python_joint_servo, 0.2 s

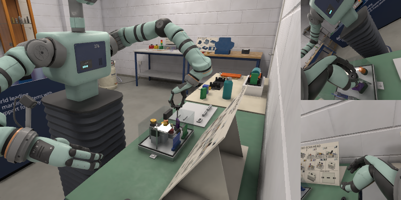R joints 14 69 -2 84 131 -58 29, 509 -419 212, 14 81 -57, 99 -17 0, 35, tips 13 15 104, 20 63 105, 6 63 105. L joints 108 26 -141 61 -150 -88 -108, 490 103 135, 0 0 -100, 77 64 0, 18, tips 13 -24 104, 20 -53 105, 5 -56 105. Torso joints 314. Base. Camera 803 -643 469, -49 80 -36, 85 52 -2
right.servo_j([0.248, 1.210, -0.035, 1.463, 2.281, -1.014, 0.498])
right.gripper.move(0.035)
right.move_thumb(0.013, 0.015, 0.104)
right.move_index(0.020, 0.063, 0.105)
right.move_middle(0.006, 0.063, 0.105)
left.servo_j([1.894, 0.459, -2.456, 1.058, -2.618, -1.530, -1.883])
left.gripper.move(0.018)
left.move_thumb(0.013, -0.024, 0.104)
left.move_index(0.020, -0.053, 0.105)
left.move_middle(0.005, -0.056, 0.105)
torso.move(0.314)
base.move(0.000, 0.000, 0.000)

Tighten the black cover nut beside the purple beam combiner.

right.servo_j([0.249, 1.209, -0.035, 1.461, 2.283, -1.015, 0.497])
right.gripper.move(0.036)
right.move_index(0.020, 0.064, 0.105)
left.servo_j([1.834, 0.340, -2.400, 0.846, -2.673, -1.872, -1.983])
left.gripper.move(0.003)
left.move_thumb(0.013, -0.032, 0.102)
left.move_index(0.019, -0.050, 0.104)
left.move_middle(0.005, -0.050, 0.102)
